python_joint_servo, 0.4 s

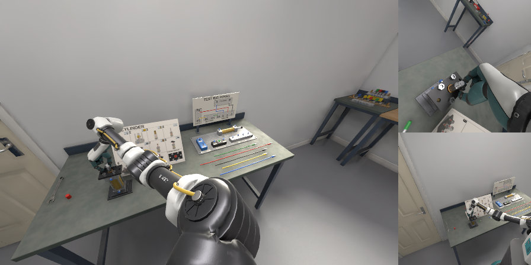R joints 57 28 50 51 -97 -68, 590 -395 1038, 0 0 -100, 54 84 0, 8, tips 13 30 125, 18 62 126, 7 45 70, -10 41 63, -22 41 56. Torso joints 444. Base. Head -74 35. Camera 17 -90 1564, 22 -79 -57, -96 -27 0
arm.servo_j([0.988, 0.480, 0.871, 0.895, -1.690, -1.180])
arm.gripper.move(0.008)
arm.move_thumb(0.013, 0.030, 0.125)
arm.move_index(0.018, 0.062, 0.126)
arm.move_middle(0.007, 0.045, 0.070)
arm.move_ring(-0.010, 0.041, 0.063)
arm.move_little(-0.022, 0.041, 0.056)
torso.move(0.444)
base.move(0.000, 0.000, 0.000)
head.move(-1.300, 0.608)

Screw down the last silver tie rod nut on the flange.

arm.gripper.move(0.000)
arm.move_thumb(0.009, 0.043, 0.123)
arm.move_index(0.025, 0.050, 0.124)
arm.move_middle(0.007, 0.045, 0.069)
head.move(-1.299, 0.608)
